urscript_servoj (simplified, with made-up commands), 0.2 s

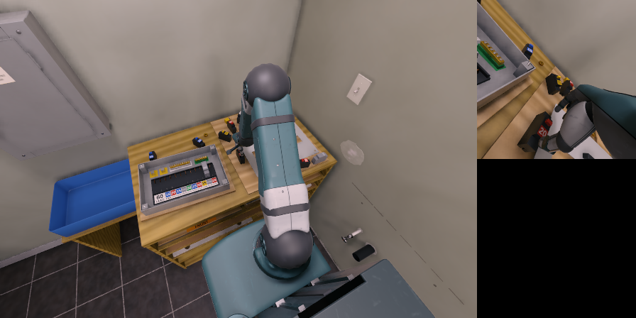R joints 14 45 116 -18 -11, 578 -122 96, -1 -12 -99, 100 -9 0, 37, tips 15 11 124, 15 82 125, 7 44 75. Torso joints 748. Base. Head -24 54. Camera 7 142 870, 54 -24 -81, -41 -91 0
servoj([0.2471, 0.7772, 2.0222, -0.3111, -0.2000])
rq_move(158)
set_thumb([0.015, 0.011, 0.124])
set_index([0.015, 0.082, 0.125])
set_middle([0.007, 0.044, 0.075])
set_torso([0.748])
set_base([0.000, 0.000, 0.0000])
set_head([-0.4262, 0.9405])

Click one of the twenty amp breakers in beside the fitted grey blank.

servoj([0.2552, 0.7792, 2.0226, -0.3200, -0.2104])
rq_move(157)
set_index([0.016, 0.082, 0.125])
set_base([0.000, 0.000, 0.0001])
set_head([-0.4245, 0.9403])
